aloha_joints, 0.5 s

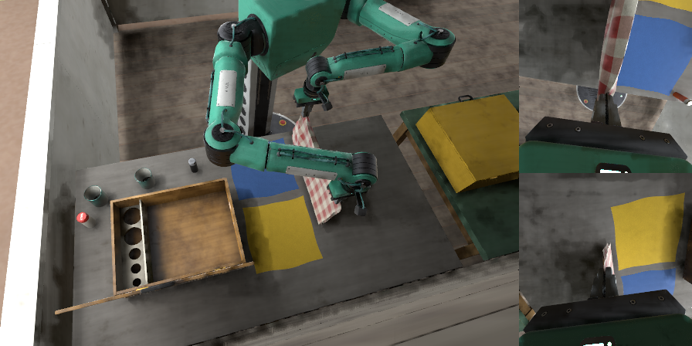R joints 93 39 -91 87 92 -91 68, 659 -225 215, -1 -1 -100, -35 -94 1, 2. L joints 100 1 -94 118 97 -82 96, 325 -99 214, -1 1 -100, -34 -94 0, 2. Torso joints 646. Base. Camera 791 -681 1092, -35 30 -89, 56 83 6
[1.741, 0.024, -1.642, 2.061, 1.700, -1.434, 1.674, 0.02, 1.618, 0.675, -1.589, 1.518, 1.602, -1.591, 1.195, 0.02, 0.646, 0.000, 0.000, 0.000]

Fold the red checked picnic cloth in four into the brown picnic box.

[1.714, 0.128, -1.688, 2.131, 1.646, -1.416, 1.633, 0.03, 1.597, 0.581, -1.611, 1.452, 1.591, -1.555, 1.223, 0.03, 0.647, 0.000, 0.000, 0.000]
